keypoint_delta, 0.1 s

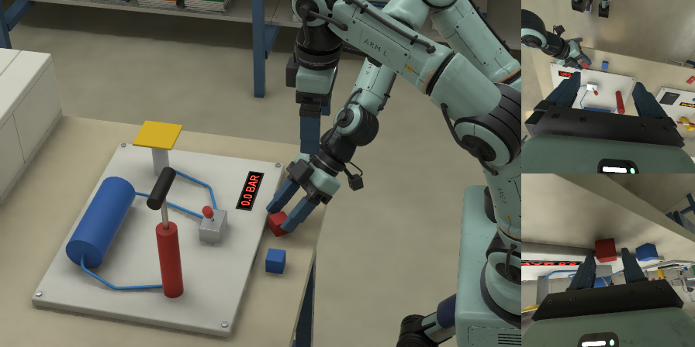R 24 1109 1219, -62 72 -32, 46 0 -89, 47. L 75 811 1100, 0 100 0, -22 0 -98, 94. Camera 1144, -1 64 77, 100 1 0

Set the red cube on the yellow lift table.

R496504498500500501500500501 L500500500
